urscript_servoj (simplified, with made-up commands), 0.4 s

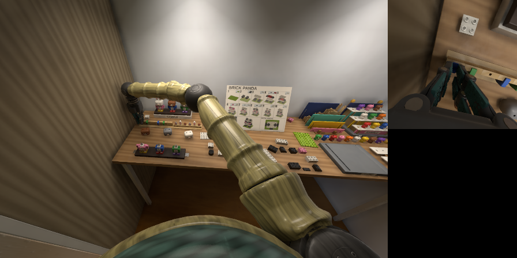R joints 97 -1 69 48 -71 -80 -113, 940 137 815, 0 -1 -100, -35 -94 1, 12. Torso joints 520. Base. Head -16 41. Camera 131 -24 1376, 72 -21 -66, -28 -96 0
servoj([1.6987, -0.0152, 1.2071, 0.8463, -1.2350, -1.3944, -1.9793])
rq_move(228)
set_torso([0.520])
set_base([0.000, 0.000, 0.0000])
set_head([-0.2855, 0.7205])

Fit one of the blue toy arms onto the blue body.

servoj([1.7237, -0.0059, 1.2305, 0.8590, -1.2355, -1.4251, -1.9734])
rq_move(255)
set_head([-0.2828, 0.7209])
